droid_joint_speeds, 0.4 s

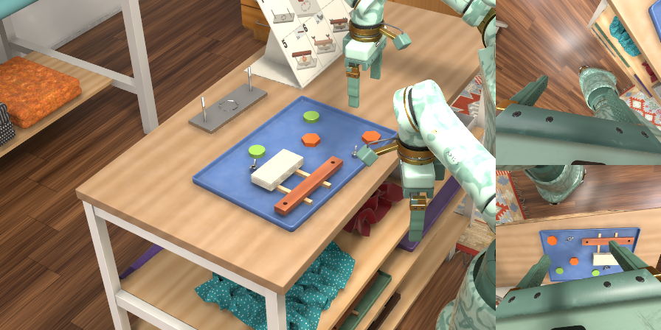R joints 130 24 -92 109 -99 111 -107, 415 -59 231, -1 0 -100, 41 91 0, 110. L joints 143 77 -101 132 164 -132 106, 350 319 220, 0 0 -100, 0 -100 0, 110. Torso joints 228. Base. Camera 497 1324 1098, 10 -79 -61, -99 -8 -6

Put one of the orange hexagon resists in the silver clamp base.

[-0.29, 0.26, 0.11, 0.24, -0.28, 0.06, 1.37, 0.00, 0.01, 0.00, 0.00, 0.00, 0.01, -0.01, 0.01, 0.00, -0.001, 0.000, 0.000, 0.000]
